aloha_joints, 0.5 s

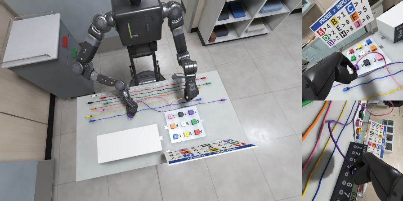R joints 44 48 -73 110 -7 -48 7, 528 -186 74, 74 -40 -54, 48 88 0, 3, tips 15 34 124, 16 59 125, 6 45 63, -10 42 56, -22 41 51. L joints 28 13 -8 111 10 -98 20, 510 214 148, 4 -8 -100, -99 -12 -3, 3, tips 15 -35 125, 16 -60 125, 7 -45 63, -10 -43 57, -22 -41 52. Torso joints 350. Base. Camera 810 -48 1003, -36 3 -93, 19 98 -5
[0.492, 0.223, -0.145, 1.937, 0.179, -1.707, 0.356, 0.03, 0.015, -0.035, 0.125, 0.016, -0.060, 0.125, 0.007, -0.045, 0.063, -0.010, -0.043, 0.057, -0.022, -0.041, 0.052, 0.761, 0.833, -1.276, 1.921, -0.128, -0.835, 0.127, 0.03, 0.015, 0.034, 0.124, 0.016, 0.059, 0.125, 0.006, 0.045, 0.063, -0.010, 0.042, 0.056, -0.022, 0.041, 0.051, 0.350, 0.000, 0.000, 0.000]

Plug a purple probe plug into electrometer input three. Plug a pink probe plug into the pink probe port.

[0.516, 0.208, -0.251, 1.694, 0.387, -1.351, 0.635, 0.00, 0.016, -0.049, 0.119, 0.018, -0.045, 0.120, 0.007, -0.045, 0.062, -0.011, -0.043, 0.056, -0.022, -0.042, 0.051, 0.937, 0.807, -1.453, 1.706, 0.062, -0.355, -0.063, 0.00, 0.016, 0.049, 0.120, 0.018, 0.044, 0.120, 0.006, 0.044, 0.063, -0.010, 0.042, 0.056, -0.021, 0.041, 0.052, 0.351, 0.000, 0.000, 0.000]
